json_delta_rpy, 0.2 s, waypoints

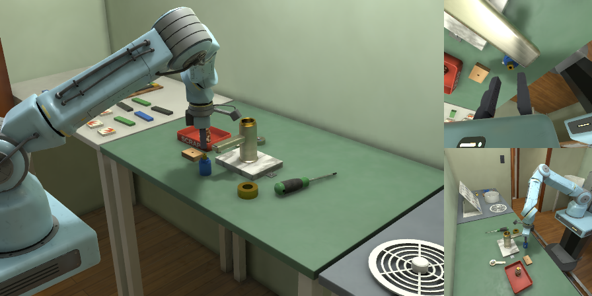R 608 78 101, 1 1 -100, -62 -79 -1, 30. Base. Camera -192 -950 680, 59 70 -42, 75 -66 -4

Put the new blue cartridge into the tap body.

{"arm": {"position": {"x": 0.2, "y": -0.1, "z": -4.3}, "rotation": {"roll": -0.1, "pitch": 0.1, "yaw": -0.2}}, "base": {"forward": 0.0, "left": -0.1, "turn_left": 0.0}}
